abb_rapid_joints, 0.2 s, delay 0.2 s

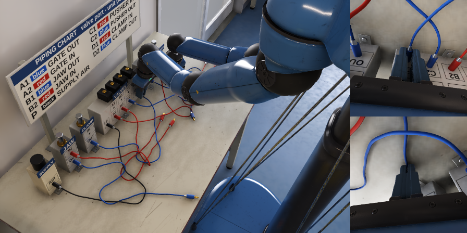R joints -1 15 70 -7 -76 37, 562 -235 17, 17 -12 -98, 57 82 0, 2. L joints -30 36 43 -6 -69 32, 599 -62 52, 20 0 -98, 0 100 0, 12. Torso joints 715. Base. Camera 42 733 1030, 29 -59 -76, -87 -49 4
T_ROB_R: MoveAbsJ [-1.0,15.1,70.1,-7.3,-75.7,36.9], vmax, fine, tool0;
T_ROB_R: g_MoveTo 1.9;
T_ROB_L: MoveAbsJ [-30.3,36.2,42.9,-6.0,-69.0,31.8], vmax, fine, tool0;
T_ROB_L: g_MoveTo 11.7;
Set_torso [714.9];
Set_base [0.0,0.0,0.0];

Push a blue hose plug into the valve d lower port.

T_ROB_R: MoveAbsJ [-1.0,15.4,69.3,-7.4,-75.1,37.0], vmax, fine, tool0;
T_ROB_R: g_MoveTo 0.0;
T_ROB_L: MoveAbsJ [-29.6,40.8,34.3,-5.5,-66.1,31.4], vmax, fine, tool0;
T_ROB_L: g_MoveTo 7.2;
Set_base [-0.3,0.0,0.0];
